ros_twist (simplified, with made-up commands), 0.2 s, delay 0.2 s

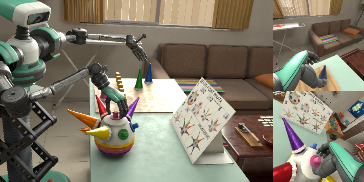R 598 -140 188, -1 0 -100, 100 6 -1, 44, tips 14 17 124, 22 76 125, 4 76 125, -13 77 121, -28 79 110. L 513 754 187, 56 14 -82, 28 -96 3, 67, tips 15 -6 124, 21 -88 126, 4 -88 125, -12 -88 122, -27 -90 109. Base. Camera 977 -1318 801, -22 90 -37, 96 27 7

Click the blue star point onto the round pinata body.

right_twist: {linear: {x: 0.000, y: 0.000, z: 0.000}, angular: {x: 0.00, y: 0.00, z: 0.00}}
right_gripper: {position: 0.044}
right_thumb: {thumb_x: 0.000, thumb_y: 0.000, thumb_z: 0.000}
right_index: {index_x: 0.000, index_y: 0.000, index_z: 0.000}
right_middle: {middle_x: 0.000, middle_y: 0.000, middle_z: 0.000}
right_ring: {ring_x: 0.000, ring_y: 0.000, ring_z: 0.000}
right_little: {little_x: 0.000, little_y: 0.000, little_z: 0.000}
left_twist: {linear: {x: 0.005, y: 0.001, z: -0.019}, angular: {x: 0.00, y: 0.00, z: 0.00}}
left_gripper: {position: 0.067}
left_thumb: {thumb_x: 0.000, thumb_y: 0.000, thumb_z: 0.000}
left_index: {index_x: 0.000, index_y: 0.000, index_z: 0.000}
left_middle: {middle_x: 0.000, middle_y: 0.000, middle_z: 0.000}
left_ring: {ring_x: 0.000, ring_y: 0.000, ring_z: 0.000}
left_little: {little_x: 0.000, little_y: 0.000, little_z: 0.000}
cmd_vel: {linear: {x: 0.000, y: 0.000}, angular: {z: 0.00}}
